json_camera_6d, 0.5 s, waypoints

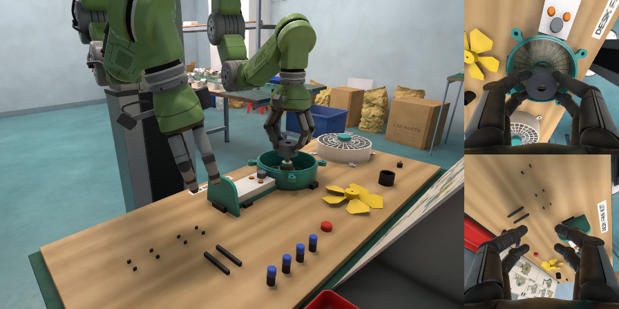R -52 31 492, 27 87 41, -21 -36 91, 43, tips 18 -30 147, 18 29 146, -18 29 146, -18 -30 146. L 141 -26 733, 1 93 37, -83 -19 52, 31, tips 19 23 146, 18 -24 146, -18 -24 146, -18 24 146. Base. Camera 351, -2 -93 -37
{"right": {"position": [-0.052, 0.031, 0.492], "rotation": [-0.940, 0.328, -0.092, -0.214, -0.356, 0.910], "gripper": 0.043, "thumb": [0.018, -0.030, 0.147], "index": [0.018, 0.029, 0.146], "middle": [-0.018, 0.029, 0.146], "ring": [-0.018, -0.030, 0.146]}, "left": {"position": [0.141, -0.026, 0.733], "rotation": [-0.558, 0.310, -0.770, -0.830, -0.195, 0.523], "gripper": 0.031, "thumb": [0.019, 0.023, 0.146], "index": [0.018, -0.024, 0.146], "middle": [-0.018, -0.024, 0.146], "ring": [-0.018, 0.024, 0.146]}, "base": [0.000, 0.000, 0.000]}

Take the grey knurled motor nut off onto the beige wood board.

{"right": {"position": [-0.052, 0.030, 0.493], "rotation": [-0.937, 0.334, -0.102, -0.225, -0.355, 0.907], "gripper": 0.044, "thumb": [0.018, -0.030, 0.147], "index": [0.018, 0.030, 0.147], "middle": [-0.018, 0.030, 0.147], "ring": [-0.018, -0.031, 0.147]}, "left": {"position": [0.183, -0.049, 0.726], "rotation": [-0.925, 0.150, -0.350, -0.381, -0.340, 0.860], "gripper": 0.016, "thumb": [0.018, 0.003, 0.138], "index": [0.020, 0.005, 0.134], "middle": [-0.016, 0.004, 0.134], "ring": [-0.016, -0.003, 0.135]}, "base": [0.000, 0.000, 0.000]}
